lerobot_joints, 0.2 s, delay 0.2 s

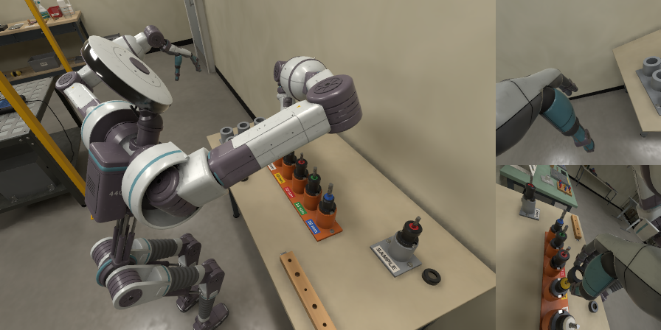R joints 144 29 -113 99 123 -110 -156, 636 -138 240, 0 0 -100, -76 -65 0, 40, tips 22 28 153, 34 88 154, 9 89 154. L joints 97 96 -48 110 88 -70 16, 603 587 330, 0 0 -100, -100 0 0, 119, tips 22 14 152, 30 -130 154, 6 -130 154. Torso joints 386. Camera -47 -740 916, 44 59 -68, 74 -66 -10
{"right_j1.pos": 144.3, "right_j2.pos": 29.4, "right_j3.pos": -113.3, "right_j4.pos": 99.0, "right_j5.pos": 123.3, "right_j6.pos": -110.3, "right_j7.pos": -156.2, "right_grip.pos": 34, "right_thumb_x.pos": 21.7, "right_thumb_y.pos": 28.0, "right_thumb_z.pos": 152.9, "right_index_x.pos": 33.7, "right_index_y.pos": 88.1, "right_index_z.pos": 154.3, "right_middle_x.pos": 9.3, "right_middle_y.pos": 89.3, "right_middle_z.pos": 154.0, "left_j1.pos": 96.8, "left_j2.pos": 96.0, "left_j3.pos": -48.3, "left_j4.pos": 109.8, "left_j5.pos": 88.5, "left_j6.pos": -70.2, "left_j7.pos": 16.3, "left_grip.pos": 100, "left_thumb_x.pos": 21.6, "left_thumb_y.pos": 13.5, "left_thumb_z.pos": 151.9, "left_index_x.pos": 29.9, "left_index_y.pos": -129.7, "left_index_z.pos": 153.6, "left_middle_x.pos": 5.8, "left_middle_y.pos": -130.2, "left_middle_z.pos": 154.5, "t1.pos": 386.3}

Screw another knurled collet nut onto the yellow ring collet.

{"right_j1.pos": 143.8, "right_j2.pos": 29.6, "right_j3.pos": -113.3, "right_j4.pos": 99.1, "right_j5.pos": 122.9, "right_j6.pos": -109.9, "right_j7.pos": -156.1, "right_grip.pos": 21, "right_thumb_x.pos": 24.6, "right_thumb_y.pos": 58.3, "right_thumb_z.pos": 143.9, "right_index_x.pos": 32.4, "right_index_y.pos": 72.3, "right_index_z.pos": 150.4, "right_middle_x.pos": 8.7, "right_middle_y.pos": 74.3, "right_middle_z.pos": 149.0, "left_j1.pos": 96.8, "left_j2.pos": 96.0, "left_j3.pos": -48.2, "left_j4.pos": 109.8, "left_j5.pos": 88.5, "left_j6.pos": -70.2, "left_j7.pos": 16.3, "left_grip.pos": 100, "left_thumb_x.pos": 21.6, "left_thumb_y.pos": 13.5, "left_thumb_z.pos": 151.9, "left_index_x.pos": 29.9, "left_index_y.pos": -129.7, "left_index_z.pos": 153.6, "left_middle_x.pos": 5.8, "left_middle_y.pos": -130.2, "left_middle_z.pos": 154.5, "t1.pos": 386.0}
